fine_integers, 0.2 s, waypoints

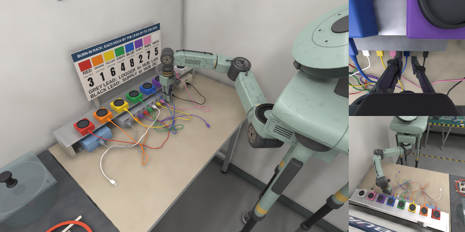R 787 -35 901, 1 0 -100, 2 -100 0, 22. Base. Camera 150 638 1582, 49 -56 -67, -76 -66 -1
78667,-3543,90080,31406,319,131,2197,0,0,0

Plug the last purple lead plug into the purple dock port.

77184,-3801,93094,31377,1576,118,2196,5,2,1
